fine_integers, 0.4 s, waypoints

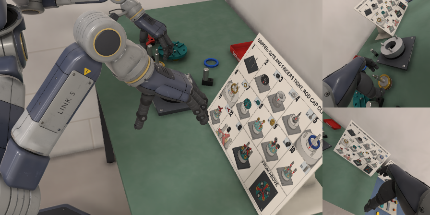R 375 -380 327, 0 0 -100, 100 0 0, 96, tips 15 -12 123, 21 106 124, 4 106 125, -13 107 122, -28 104 102. L 514 235 70, 8 -7 -99, -76 64 -11, 60, tips 15 -9 125, 24 -84 126, 6 -84 125, -10 -40 66, -22 -40 59. Base. Camera 199 -974 865, 20 74 -64, 96 -28 -2
37515,-37954,32692,-22206,-22202,21,9600,1496,-1206,12306,2110,10565,12424,396,10633,12532,-1253,10669,12163,-2815,10436,10222,51415,23459,7019,-13049,28064,-1499,5990,1536,-934,12466,2410,-8406,12555,610,-8442,12547,-988,-3994,6556,-2181,-3977,5936,0,0,0

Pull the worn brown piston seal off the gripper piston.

37496,-37947,32701,-22200,-22197,17,9600,1492,-1200,12307,2112,10562,12425,393,10631,12533,-1256,10666,12164,-2816,10434,10224,51616,23398,5662,-13180,28342,-604,5993,1541,-1017,12466,2407,-8352,12555,605,-8427,12567,-987,-3996,6603,-2125,-3931,5973,-3,-2,0
